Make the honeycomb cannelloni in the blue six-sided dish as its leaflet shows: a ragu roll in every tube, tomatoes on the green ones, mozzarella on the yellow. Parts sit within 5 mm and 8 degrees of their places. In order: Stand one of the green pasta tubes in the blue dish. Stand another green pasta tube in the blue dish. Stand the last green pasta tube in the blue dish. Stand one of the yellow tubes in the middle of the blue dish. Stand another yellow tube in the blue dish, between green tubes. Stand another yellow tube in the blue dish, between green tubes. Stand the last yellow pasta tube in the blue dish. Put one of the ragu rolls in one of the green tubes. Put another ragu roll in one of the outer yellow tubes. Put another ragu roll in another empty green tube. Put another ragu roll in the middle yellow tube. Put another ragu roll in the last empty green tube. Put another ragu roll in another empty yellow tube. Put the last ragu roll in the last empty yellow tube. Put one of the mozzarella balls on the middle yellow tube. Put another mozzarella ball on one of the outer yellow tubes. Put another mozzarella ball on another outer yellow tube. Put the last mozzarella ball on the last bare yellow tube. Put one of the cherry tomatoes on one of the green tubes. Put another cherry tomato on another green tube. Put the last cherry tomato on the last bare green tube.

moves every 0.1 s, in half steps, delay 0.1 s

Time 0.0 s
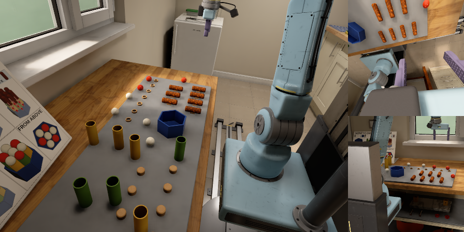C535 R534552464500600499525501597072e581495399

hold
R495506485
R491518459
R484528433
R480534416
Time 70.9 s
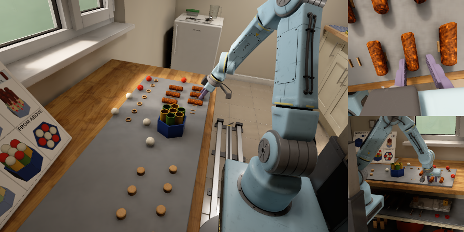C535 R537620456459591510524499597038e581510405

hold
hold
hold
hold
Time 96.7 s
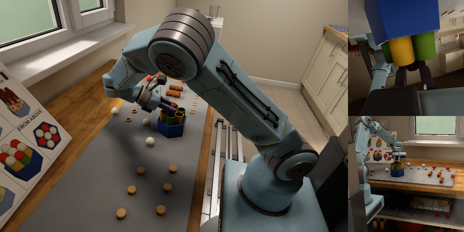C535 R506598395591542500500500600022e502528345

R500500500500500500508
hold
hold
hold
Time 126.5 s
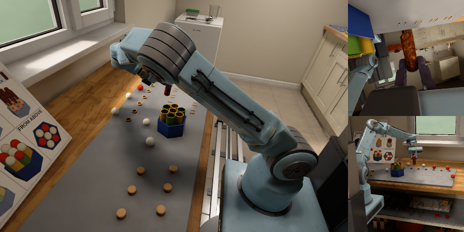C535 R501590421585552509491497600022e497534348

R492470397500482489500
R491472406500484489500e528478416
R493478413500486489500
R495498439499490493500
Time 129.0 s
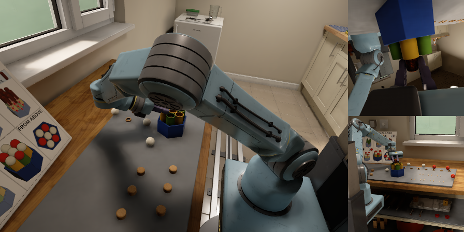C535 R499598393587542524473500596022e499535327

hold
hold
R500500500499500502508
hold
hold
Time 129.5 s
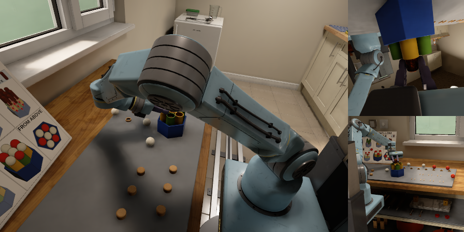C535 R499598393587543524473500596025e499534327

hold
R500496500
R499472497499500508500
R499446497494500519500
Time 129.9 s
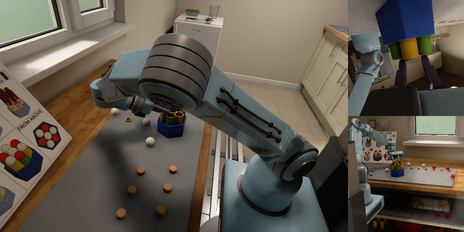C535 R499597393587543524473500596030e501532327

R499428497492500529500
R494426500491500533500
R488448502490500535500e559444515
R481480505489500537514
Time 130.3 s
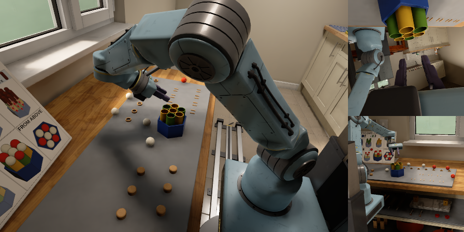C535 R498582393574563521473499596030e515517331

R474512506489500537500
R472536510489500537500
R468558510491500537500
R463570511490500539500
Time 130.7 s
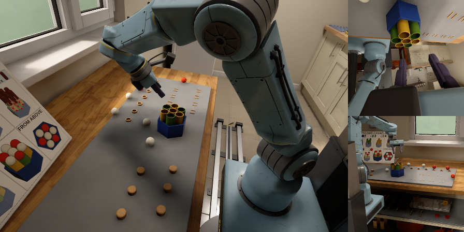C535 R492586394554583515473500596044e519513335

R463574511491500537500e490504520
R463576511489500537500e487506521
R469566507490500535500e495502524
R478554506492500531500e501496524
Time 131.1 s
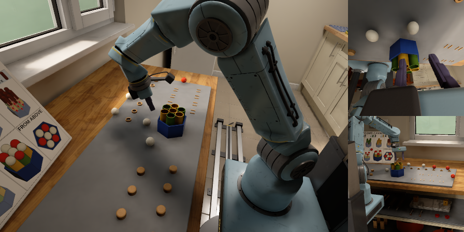C535 R484602397529595508473500596044e517514341

R488538502495500524500e506494518
R496522500498500516500
R500510500499500508500
hold
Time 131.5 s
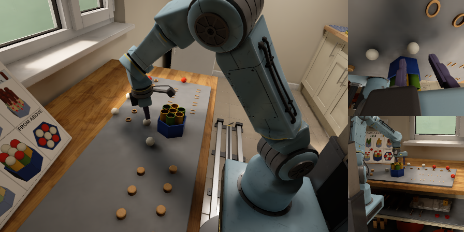C535 R482609397514599504473499596044e518513343

hold
hold
hold
R501514498
R501528498
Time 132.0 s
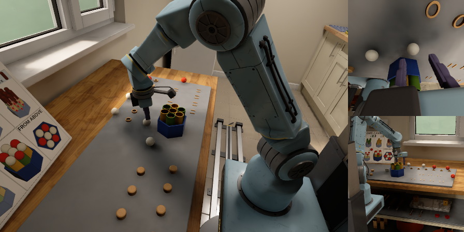C535 R482611397514599504473499596044e517513344

R500534500
R501530503
R501524503
R499520502
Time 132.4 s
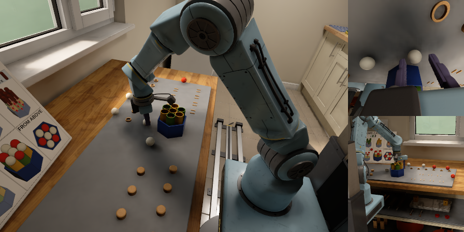C535 R482618397514599504474500596044e514516345

R498512504
R498504504
R498500504
hold
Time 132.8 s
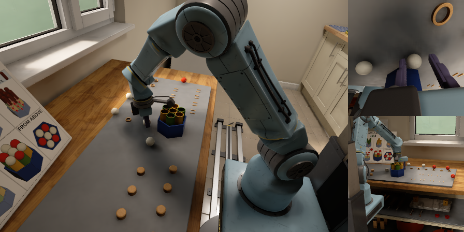C535 R482619398514599504473500596044e513517346

hold
R500500500500500500483
hold
hold
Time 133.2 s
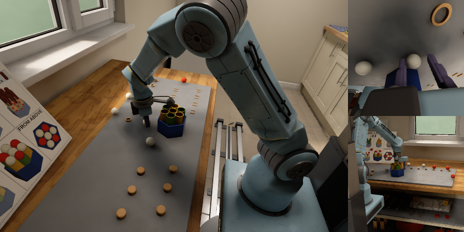C535 R482619398514599504473500596030e513517346

hold
R500500500500500500497
hold
R500496500
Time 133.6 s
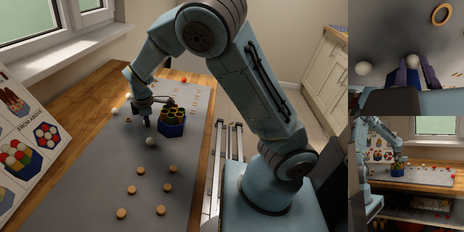C535 R482619398514599504473500596027e513517346

R501472498
R503444499499500502500
R513420499e552460489
R526408495498500504500e568452487
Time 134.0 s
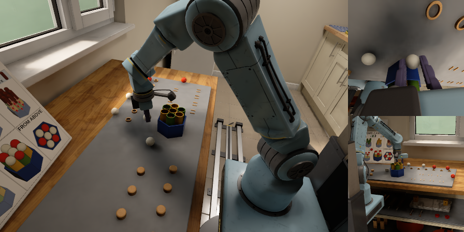C535 R483608398513599504473499596027e520511344

R549424490496500509500
R574448489497500512500
R583474487497500514500
R575496485495500511500
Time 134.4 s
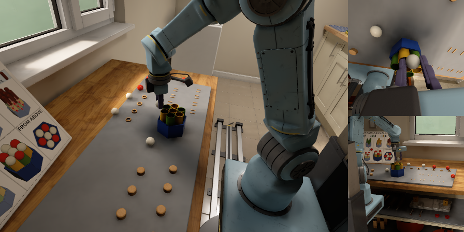C535 R497595395504600502474499596027e542499345

R551512491497500507500
R526520495498500504500
R509514499
hold
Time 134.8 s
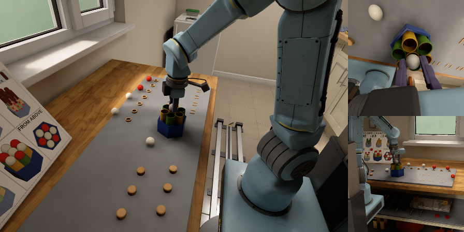C535 R505598394500600500474500596027e549497347

hold
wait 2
R500502500
R499506502
hold
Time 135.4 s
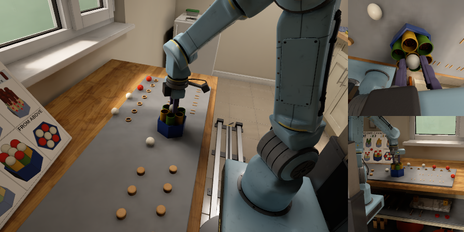C535 R505599394500600500474500596027e548497347

R500502500500500500508
hold
hold
hold
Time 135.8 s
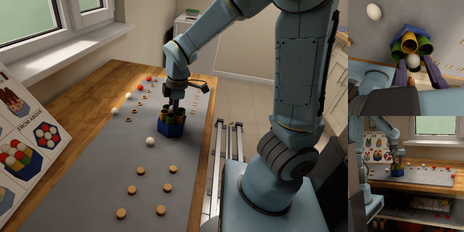C535 R505599394500600500474500596035e548497347

R500496500
R501472498
R497452492500500500509
R477468467
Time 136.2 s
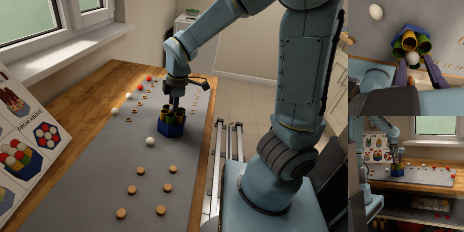C535 R505594394500600500474500596035e553496347

R454502442500500500500e487506473
R444534432e455516462
R446552430e441522460
R450560436
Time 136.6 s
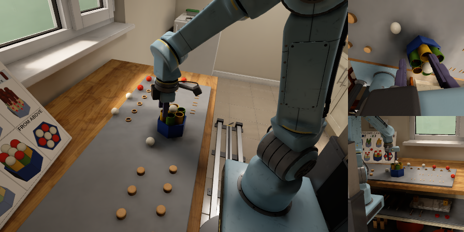C535 R494599380500600501474499596044e545498340

R459554447
R473544465
R489532485
R497518497
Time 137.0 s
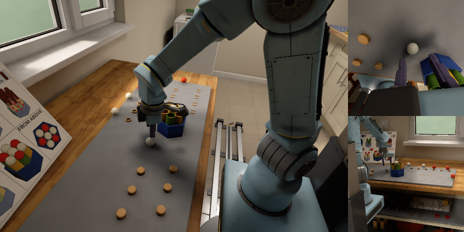C535 R488609372500600501474500596044e536503336

hold
hold
hold
hold
R502520501
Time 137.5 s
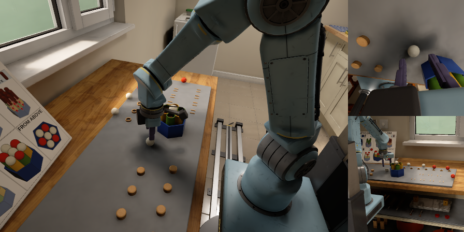C535 R487610372500600500474500596044e535503336

R502540501
R501542503
R501532503
R498518504
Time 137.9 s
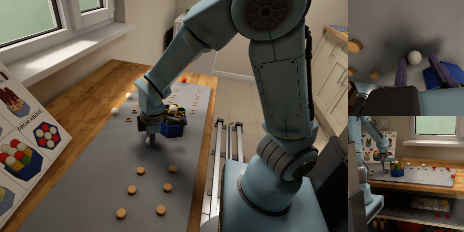C535 R488618372500600500474500596044e529506337

R498508506
hold
hold
R500500500500500500483
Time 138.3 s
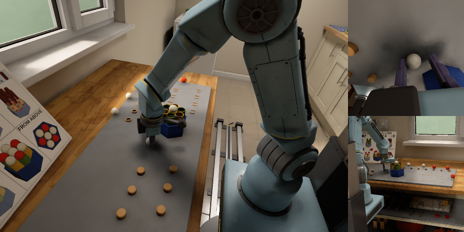C535 R487619373500600500474500596044e528507337

hold
hold
hold
R500494500
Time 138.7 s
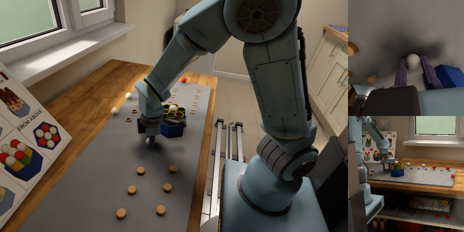C535 R487619373500600500474500596028e528507337

R502474501
R501450503e535480493
R506428511e551474497
R512418524
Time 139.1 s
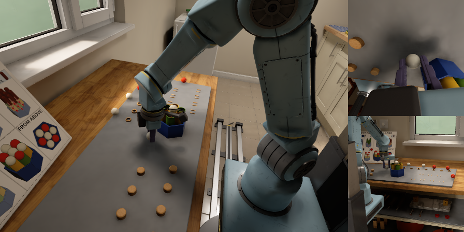C535 R488609374500600501474499596027e536503336

R524428547500498500500
R534446566
R537468569
R532486563500498500500
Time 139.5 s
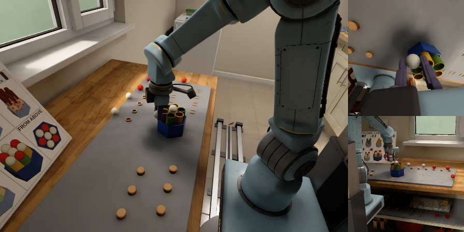C535 R495596386500600500473499596027e546498343

R522504541
R511516520
R503514508
hold
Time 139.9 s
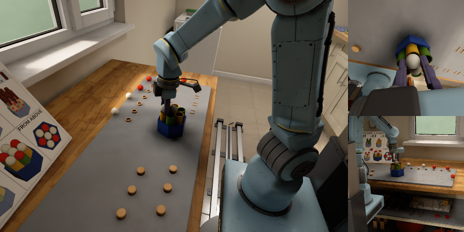C535 R498598392500600500472500596027e544498346

hold
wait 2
R501504498
R501506498
R500506500
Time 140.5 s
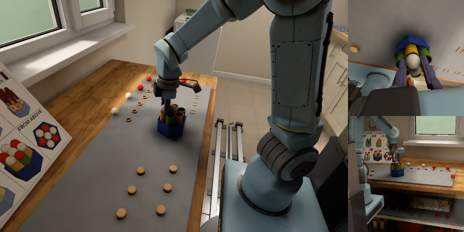C535 R498599392500600501472499596027e544499346

R502504501500500500508
hold
R500500500
hold
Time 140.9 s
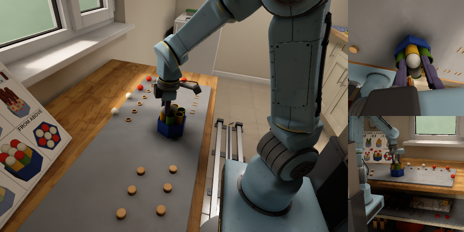C535 R498599392500600500472499596036e544499346

R500496500
R500474500
R496454500500498500500e526490495
R472458510500490500500
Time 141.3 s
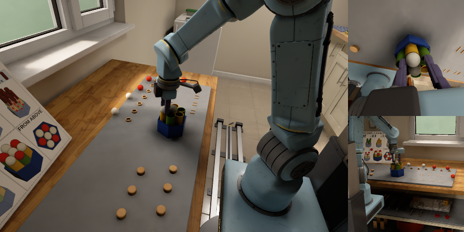C535 R498596392500600501472499596035e547497345

R443476522501482498508
R426506532501476498500
R418530536500472500500
R415542539500472500500
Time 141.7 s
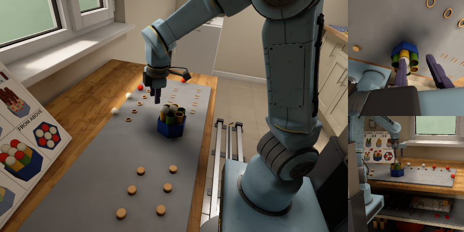C535 R485593397500600501458499591043e533503347

R415544539500472500500e411554526
R416544537500472500500
R414544536499472502500
R423538535499476502500
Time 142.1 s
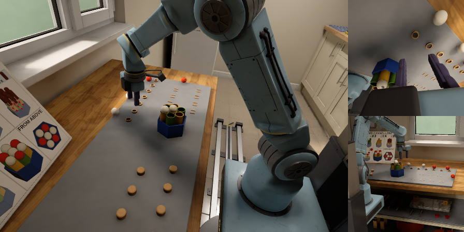C535 R464604407501600500437500578043e515515355

R434534529500480500500
R451524519502484501500
R469516513501488503500
R486508507
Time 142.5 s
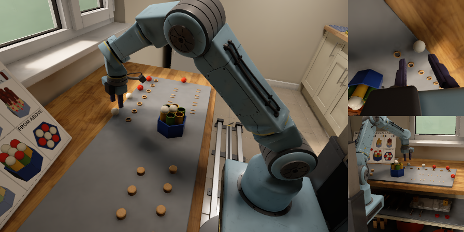C535 R453609411501600500428500570043e507524361

hold
hold
hold
hold
R499514502
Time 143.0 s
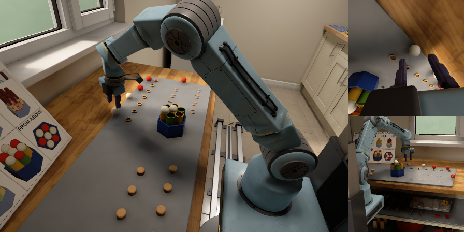C535 R452610412500600501428499569043e507524361

R498528504e485516500
R496534505
R497530503
R499524502
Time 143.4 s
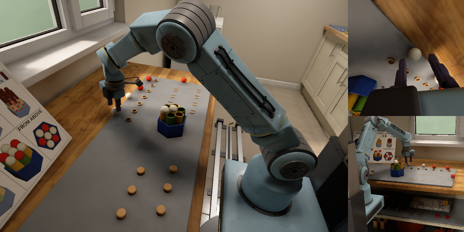C535 R452615412500600500427499569043e504527362

R499520502
R497510503
R497504503
hold
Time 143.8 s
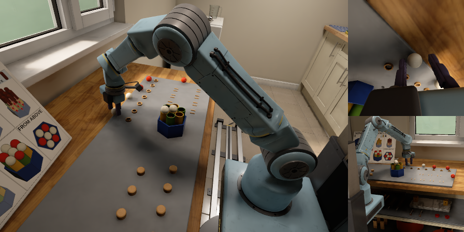C535 R451619413500600500428499569043e502529362

hold
R500500500500500500483
hold
hold
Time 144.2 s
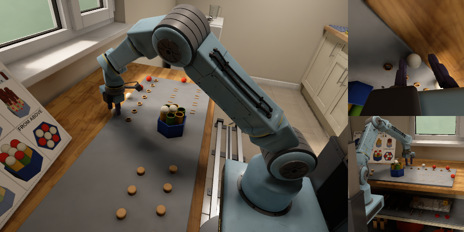C535 R451619413500600500428499569035e502529363

hold
R500496500
R507480499
R521460496500498500500
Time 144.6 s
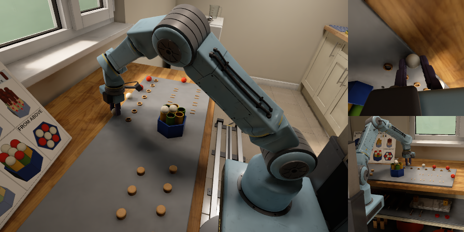C535 R451618413500600500428500569027e503528362

R551454491500496500500
R579460487500494500500
R590462485500494500500e564440481
R591462483501494498500e567444480
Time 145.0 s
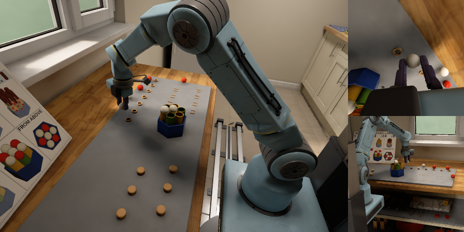C535 R464609411499600501425499567027e515515359

R591462483501492498500e574446483
R593462484498494499500e579448487
R593462484498494499500e581452488
R593462484501494498500
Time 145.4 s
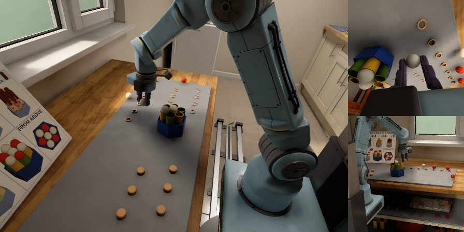C535 R485600407499600500422499563027e533504355

R591464483501492498500
R586468486500494500500
R570488488498496499500
R549510492499496497500
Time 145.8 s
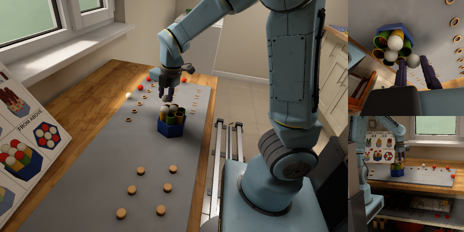C535 R504593404499600501419499559027e552496354

R523524496
R509526499
R500516500
hold
